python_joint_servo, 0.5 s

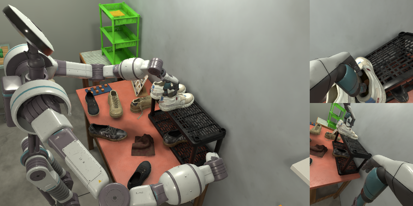R joints 43 64 -27 74 104 -64 -55, 698 -564 302, 12 13 -98, 70 69 17, 119, tips 21 -12 152, 30 128 154, 6 128 155. L joints 68 20 -51 90 30 -89 47, 804 18 374, 0 -1 -100, -100 1 0, 15, tips 21 -35 153, 23 -86 154, 9 -55 86. Torso joints 561. Base. Camera -20 -1189 1399, 40 69 -61, 88 -46 7
right.servo_j([0.757, 1.112, -0.475, 1.297, 1.813, -1.109, -0.968])
right.gripper.move(0.119)
right.move_thumb(0.021, -0.012, 0.152)
right.move_index(0.030, 0.128, 0.154)
right.move_middle(0.006, 0.128, 0.155)
left.servo_j([1.181, 0.355, -0.894, 1.572, 0.526, -1.551, 0.819])
left.gripper.move(0.015)
left.move_thumb(0.021, -0.035, 0.153)
left.move_index(0.023, -0.086, 0.154)
left.move_middle(0.009, -0.055, 0.086)
torso.move(0.561)
base.move(0.000, 0.000, 0.000)

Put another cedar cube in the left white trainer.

right.servo_j([0.756, 1.112, -0.476, 1.300, 1.812, -1.107, -0.965])
right.move_middle(0.006, 0.129, 0.155)
left.servo_j([1.259, 0.412, -0.823, 1.661, 0.620, -1.682, 0.793])
left.gripper.move(0.020)
left.move_thumb(0.021, -0.029, 0.153)
left.move_index(0.022, -0.086, 0.154)
left.move_middle(0.009, -0.054, 0.092)
